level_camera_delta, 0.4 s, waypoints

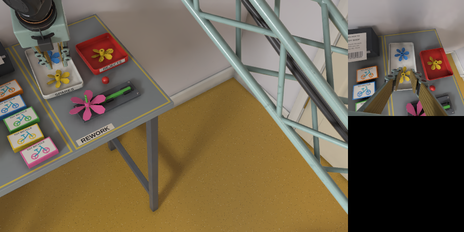R -320 787 806, -8 94 34, 96 -1 28, 32. Camera 871, 3 79 61, 100 -3 0

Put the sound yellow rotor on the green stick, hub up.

R493544494499499501500
